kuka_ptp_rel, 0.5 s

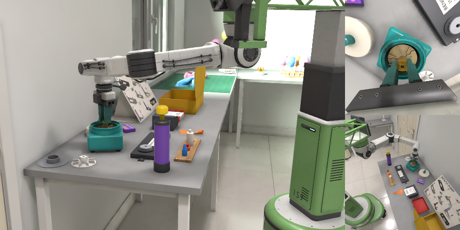R joints -7 85 97 77 -87 -82 -97, 786 -307 123, 0 0 -100, -44 90 0, 27. Torso joints 409. Base. Camera 989 1175 537, -31 -92 -26, -95 32 1

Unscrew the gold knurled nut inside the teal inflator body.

PTP_REL {A1 1.32, A2 6.23, A3 8.69, A4 -0.16, A5 -8.21, A6 6.89, A7 -57.91}
GRIP(0.0)
